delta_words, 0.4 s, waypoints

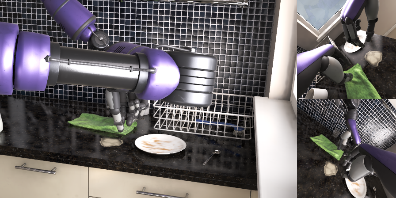R -78 518 1478, 6 98 17, 31 -18 93, 23, tips 26 57 218, 41 106 219, 11 106 219, -17 70 115, -37 68 104. L -77 550 1660, 0 100 0, -92 0 39, 40, tips 26 -49 218, 41 -115 219, 11 -115 219, -17 -70 116, -37 -68 104. Camera 614, 1 27 96, 100 -4 0

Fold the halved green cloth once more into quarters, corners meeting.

R right 0 close 1t500499500i500501500m500500500r500501499l500500500 L right 1 down 34 near 2 tipaway 1 tipleft 3 close 1t500500500i500500501m500499500r500500500l500500500
